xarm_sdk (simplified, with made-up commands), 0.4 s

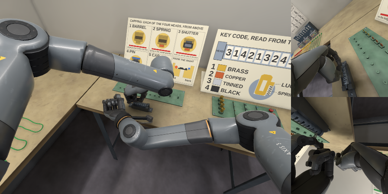R 529 191 918, 81 37 46, 16 61 -78, 0, tips 38 63 102, 25 42 64, 6 40 65, -13 37 59. L 542 96 862, 0 0 -100, -4 -100 0, 0, tips 17 -39 107, 24 -50 109, 6 -44 66, -13 -42 59. Base. Head 6 46. Camera 130 8 1323, 69 7 -72, 10 -99 0
right.set_servo_cartesian([529.0, 190.6, 917.7, -59.6, 25.8, -51.1])
right.set_gripper_position(0)
right.move_thumb(37.7, 63.2, 102.3)
right.move_index(24.8, 42.4, 64.4)
right.move_middle(5.6, 40.3, 64.5)
right.move_ring(-13.0, 37.3, 59.3)
left.set_servo_cartesian([542.4, 95.6, 861.6, 180.0, -0.2, -2.5])
left.set_gripper_position(0)
left.move_thumb(17.2, -38.7, 107.3)
left.move_index(24.2, -50.4, 108.8)
left.move_middle(5.6, -43.8, 66.4)
left.move_ring(-13.4, -41.9, 58.7)
base.move(0.0, 0.0, 0.0)
head.move(5.7, 46.0)

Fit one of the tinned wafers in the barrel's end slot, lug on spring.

right.set_servo_cartesian([529.0, 190.7, 917.7, -59.6, 25.7, -51.1])
right.move_thumb(37.0, 64.4, 101.7)
right.move_index(24.8, 42.0, 63.8)
right.move_middle(5.6, 40.4, 64.9)
right.move_ring(-12.7, 37.2, 59.8)
left.set_servo_cartesian([541.8, 95.5, 854.6, 179.9, -0.2, -2.5])
left.move_thumb(18.1, -41.9, 105.8)
left.move_index(24.3, -47.0, 106.9)
left.move_middle(5.6, -43.8, 66.9)
left.move_ring(-13.2, -41.1, 59.3)
base.move(-0.3, 0.0, 0.0)
